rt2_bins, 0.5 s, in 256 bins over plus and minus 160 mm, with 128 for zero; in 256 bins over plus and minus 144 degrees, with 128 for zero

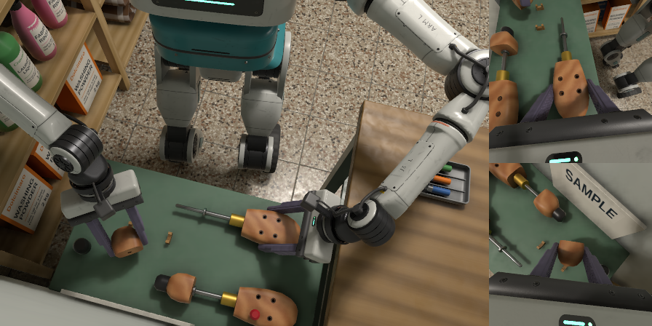R 546 -116 58, 37 18 -91, 45 -89 1, 55. L 476 169 19, -8 -58 -81, -99 14 0, 73. Base. Camera 689 103 907, -37 0 -93, -10 99 4

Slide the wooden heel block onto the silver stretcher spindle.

0 95 143 127 128 128 146 166 128 128 128 128 128 128 130 128 128 128
